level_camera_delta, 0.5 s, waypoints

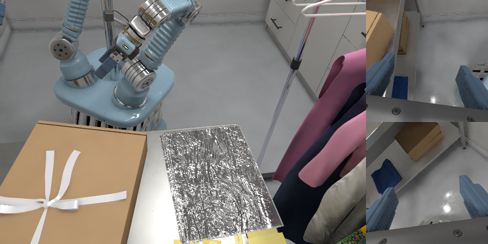R -662 622 1061, -2 65 -76, -92 28 27, 94. L -207 594 795, -69 69 -23, -7 26 96, 94. Camera 1545, 4 72 70, 100 -6 0

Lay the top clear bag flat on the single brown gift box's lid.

R500500500500500500500 L572507446461524464500
